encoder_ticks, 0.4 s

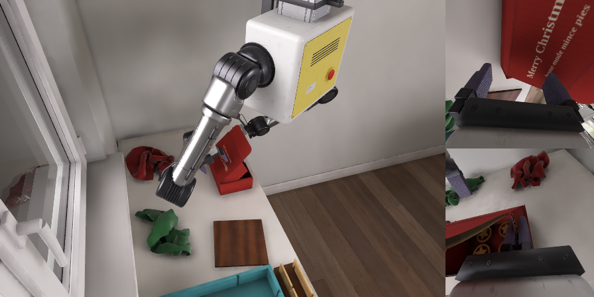R joints 0 31 -59 91 -4 5 23, 311 -42 119, 51 78 -36, 83 -56 -4, 3. L joints 6 38 -56 110 51 -71 19, 238 123 143, -23 -38 -90, -46 -77 44, 94. Torso joints 685. Base. Camera -450 831 1117, 50 -55 -67, -74 -67 0
2047,2398,1377,3078,1998,2105,2312,3,2118,2481,1413,3299,2628,1237,2267,94,685,0,0,2048

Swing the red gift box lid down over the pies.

2051,2399,1372,3078,2001,2101,2316,21,2164,2400,1407,3185,2673,1246,2215,94,685,0,0,2048
